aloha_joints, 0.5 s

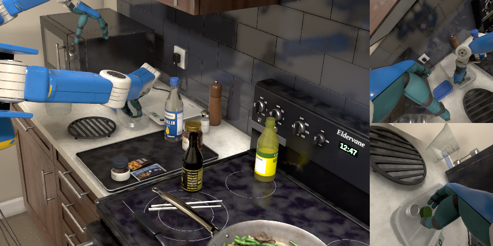R joints 72 14 -70 43 107 -56 -79, 651 89 23, 20 1 -98, -24 97 -4, 37, tips 15 21 125, 22 73 125, 4 73 125. L joints 70 66 -37 122 69 -98 64, 530 169 333, 0 0 -100, -100 0 0, 96, tips 15 12 123, 21 -106 124, 4 -106 125. Torso joints 710. Camera -281 -1404 855, 56 70 -44, 79 -61 3
[1.217, 1.146, -0.648, 2.129, 1.208, -1.714, 1.111, 1.00, 0.015, 0.012, 0.123, 0.021, -0.106, 0.124, 0.004, -0.106, 0.125, 1.264, 0.236, -1.222, 0.745, 1.861, -0.981, -1.374, 0.39, 0.015, 0.021, 0.125, 0.022, 0.073, 0.125, 0.004, 0.073, 0.125, 0.710]

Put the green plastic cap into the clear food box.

[1.218, 1.146, -0.648, 2.130, 1.208, -1.715, 1.112, 1.00, 0.015, 0.012, 0.123, 0.021, -0.106, 0.124, 0.004, -0.106, 0.125, 1.358, 0.388, -1.194, 1.026, 1.818, -1.046, -1.140, 0.45, 0.015, 0.017, 0.125, 0.021, 0.077, 0.125, 0.004, 0.077, 0.125, 0.710]
